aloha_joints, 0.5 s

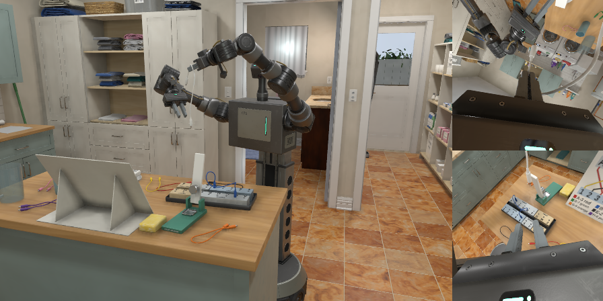R joints 125 44 -93 103 -51 29 104, 552 -138 366, 27 69 -67, 93 -37 0, 22. L joints 125 10 -77 44 -58 57 -85, 585 -40 583, -2 -94 -34, 97 7 -24, 3. Torso joints 723. Base. Camera 1787 1059 631, -77 -58 -25, -60 80 0
[2.190, 0.169, -1.341, 0.766, -1.009, 0.990, -1.491, 0.03, 2.173, 0.773, -1.628, 1.796, -0.895, 0.504, 1.808, 0.20, 0.723, 0.000, 0.000, 0.000]

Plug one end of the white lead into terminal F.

[2.190, 0.169, -1.341, 0.766, -1.009, 0.989, -1.491, 0.03, 2.173, 0.773, -1.628, 1.796, -0.895, 0.504, 1.808, 0.20, 0.723, 0.000, 0.000, 0.005]
